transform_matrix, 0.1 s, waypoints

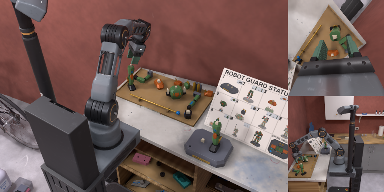R 506 164 198, -27 20 -94, 58 82 1, 56. Base. Camera -615 -714 1121, 62 45 -64, 56 -83 -4
matrix: -0.770 0.578 -0.270 0.506 0.541 0.816 0.205 0.164 0.339 0.011 -0.941 0.198; gripper: 0.056
base: 0.000 0.000 0.000

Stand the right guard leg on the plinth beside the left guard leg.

matrix: -0.771 0.573 -0.280 0.505 0.536 0.820 0.202 0.164 0.345 0.005 -0.939 0.195
